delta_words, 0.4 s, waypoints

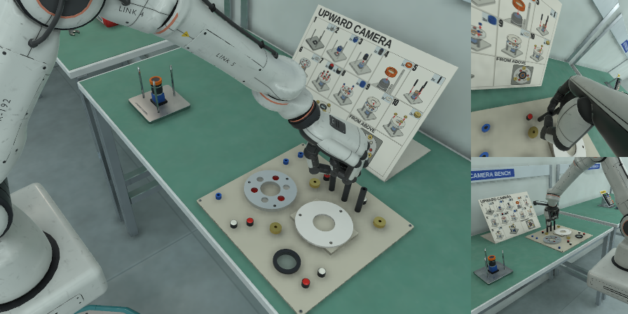R 225 670 663, 4 100 2, 99 -4 -15, 0, tips 25 49 154, 26 80 157, 9 61 99, -14 57 88, -30 56 79. Camera 720, 0 68 73, 100 0 0

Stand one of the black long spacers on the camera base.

R up 10 away 1t501503499i501497499m500500495r500501495l500501496
